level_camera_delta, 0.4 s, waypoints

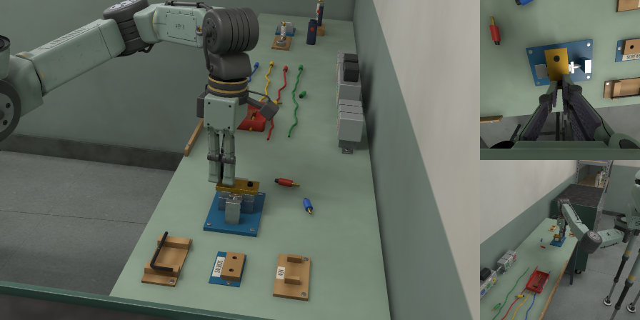R -1 469 906, 0 100 0, -27 0 -96, 8. Base. Camera 543, 3 44 90, 100 -6 0

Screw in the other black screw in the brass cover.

R500500500500500500507 B500500500
